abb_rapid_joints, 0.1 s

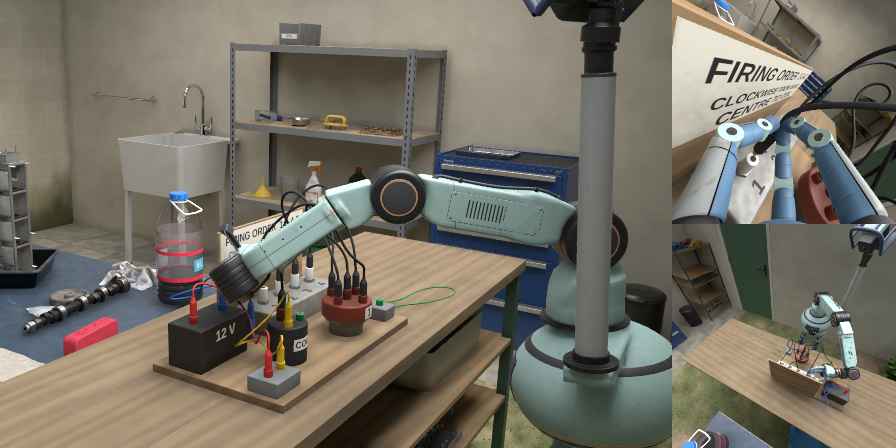R joints -31 69 52 98 -95 30, 657 118 1031, 38 -92 -10, -91 -39 12, 0, tips 0 -14 147, 6 1 149, -4 1 148. Torso joints 311. Base. Camera -240 1413 1491, 47 -85 -24, -87 -49 3
MoveAbsJ [-31.0,69.1,52.5,97.7,-95.1,29.9], vmax, fine, tool0;
g_MoveTo 0.0;
Set_thumb [0.0,-14.3,146.8];
Set_index [5.6,1.1,149.0];
Set_middle [-3.7,0.8,148.2];
Set_torso [310.7];
Set_base [0.0,0.0,0.0];

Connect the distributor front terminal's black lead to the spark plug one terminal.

MoveAbsJ [-31.0,69.2,53.6,97.8,-94.9,31.0], vmax, fine, tool0;
g_MoveTo 59.4;
Set_thumb [0.0,21.7,119.5];
Set_index [-39.3,-22.6,95.3];
Set_middle [39.7,-22.9,95.9];
Set_base [0.0,0.1,0.0];
